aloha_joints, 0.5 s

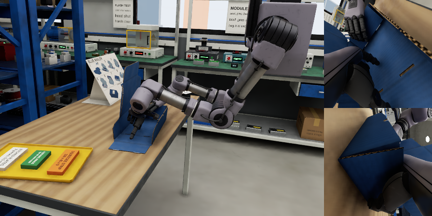R joints 7 -2 99 50 -63 -101, 567 -113 26, 70 16 -70, 6 96 29, 40, tips 15 21 125, 23 80 125, 5 72 126, -13 70 122, -33 70 109. L joints 20 -9 89 28 -87 -85, 563 104 16, 34 -1 -94, -9 100 -4, 70, tips 15 12 123, 26 -102 125, 5 -43 75, -11 -40 66, -27 -37 59. Torso joints 444. Base. Camera 215 1202 498, 19 -93 -30, -98 -21 4
[0.354, -0.162, 1.561, 0.492, -1.516, -1.490, 0.73, 0.015, 0.012, 0.123, 0.026, -0.102, 0.125, 0.005, -0.043, 0.075, -0.011, -0.040, 0.066, -0.027, -0.037, 0.059, 0.127, -0.040, 1.736, 0.879, -1.103, -1.759, 0.41, 0.015, 0.021, 0.125, 0.023, 0.080, 0.125, 0.005, 0.072, 0.126, -0.013, 0.070, 0.122, -0.033, 0.070, 0.109, 0.444, 0.000, 0.000, 0.000]

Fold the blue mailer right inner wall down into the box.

[0.340, -0.163, 1.547, 0.481, -1.507, -1.507, 0.57, 0.017, 0.008, 0.123, 0.025, -0.091, 0.127, 0.005, -0.043, 0.075, -0.011, -0.040, 0.066, -0.027, -0.037, 0.059, 0.104, -0.055, 1.718, 0.839, -1.074, -1.870, 0.05, 0.020, 0.063, 0.107, 0.021, 0.052, 0.119, 0.005, 0.061, 0.120, -0.013, 0.068, 0.121, -0.033, 0.069, 0.109, 0.442, 0.000, 0.000, 0.000]
